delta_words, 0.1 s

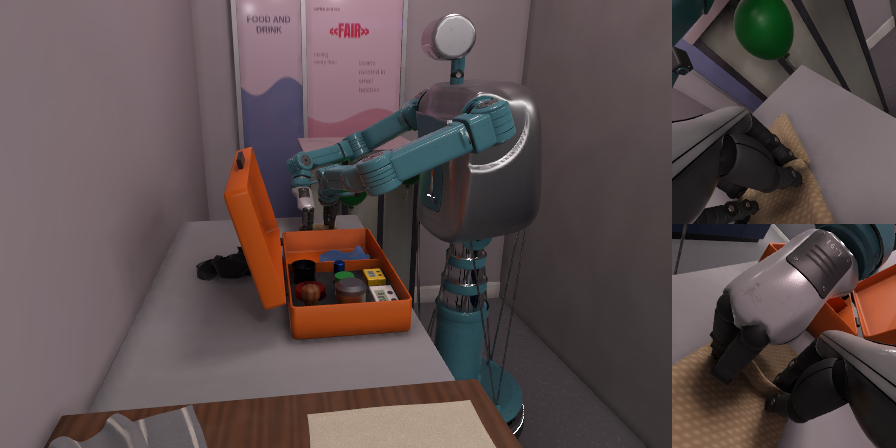R -92 523 1522, 0 100 0, 13 0 -99, 1, tips 16 34 125, 21 49 125, 4 51 126. L -18 523 1534, 0 100 0, 14 0 -99, 1, tips 15 -36 126, 22 -51 126, 4 -53 126. Base. Camera 1340, 0 31 95, 100 0 0

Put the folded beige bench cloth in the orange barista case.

R down 4 away 1 tipaway 0 close 1t501515495i499493497m500497498 L down 3 near 1 tipaway 0 close 1t502484495i498511496m500505497 B500500500
